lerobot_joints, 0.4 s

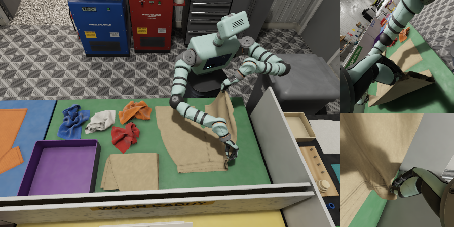R joints 73 50 -43 75 70 -58 -17, 745 -222 898, 54 -34 -77, 53 85 0, 0, tips 16 36 104, 21 48 107, 3 42 104. L joints 102 38 -54 113 120 -82 33, 377 -75 1021, 0 -1 -100, 0 100 -1, 0, tips 12 -41 101, 17 -48 105, 3 -49 104. Torso joints 161. Base. Camera 1032 -746 1953, -52 25 -81, 37 93 5
{"right_j1.pos": 73.0, "right_j2.pos": 49.7, "right_j3.pos": -43.2, "right_j4.pos": 75.3, "right_j5.pos": 69.6, "right_j6.pos": -58.4, "right_j7.pos": -17.0, "right_grip.pos": 0, "right_thumb_x.pos": 16.4, "right_thumb_y.pos": 36.3, "right_thumb_z.pos": 103.7, "right_index_x.pos": 20.5, "right_index_y.pos": 47.5, "right_index_z.pos": 106.6, "right_middle_x.pos": 3.2, "right_middle_y.pos": 42.0, "right_middle_z.pos": 104.3, "left_j1.pos": 102.4, "left_j2.pos": 37.8, "left_j3.pos": -54.5, "left_j4.pos": 112.9, "left_j5.pos": 119.5, "left_j6.pos": -82.2, "left_j7.pos": 32.8, "left_grip.pos": 0, "left_thumb_x.pos": 11.5, "left_thumb_y.pos": -40.7, "left_thumb_z.pos": 100.9, "left_index_x.pos": 17.3, "left_index_y.pos": -47.8, "left_index_z.pos": 104.6, "left_middle_x.pos": 2.8, "left_middle_y.pos": -48.6, "left_middle_z.pos": 104.3, "t1.pos": 161.0, "forward.pos": 0.0, "left.pos": 0.0, "turn_left.pos": 0.0}

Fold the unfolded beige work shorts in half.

{"right_j1.pos": 73.2, "right_j2.pos": 49.5, "right_j3.pos": -43.3, "right_j4.pos": 75.0, "right_j5.pos": 69.6, "right_j6.pos": -58.3, "right_j7.pos": -17.1, "right_grip.pos": 0, "right_thumb_x.pos": 15.0, "right_thumb_y.pos": 51.0, "right_thumb_z.pos": 97.1, "right_index_x.pos": 16.8, "right_index_y.pos": 32.0, "right_index_z.pos": 100.3, "right_middle_x.pos": 3.9, "right_middle_y.pos": 40.3, "right_middle_z.pos": 102.9, "left_j1.pos": 102.2, "left_j2.pos": 38.0, "left_j3.pos": -54.4, "left_j4.pos": 112.9, "left_j5.pos": 119.7, "left_j6.pos": -82.2, "left_j7.pos": 32.5, "left_grip.pos": 0, "left_thumb_x.pos": 17.0, "left_thumb_y.pos": -65.5, "left_thumb_z.pos": 84.9, "left_index_x.pos": 16.5, "left_index_y.pos": -27.4, "left_index_z.pos": 94.2, "left_middle_x.pos": 3.9, "left_middle_y.pos": -37.8, "left_middle_z.pos": 99.1, "t1.pos": 161.1, "forward.pos": -31.9, "left.pos": -97.6, "turn_left.pos": -0.1}
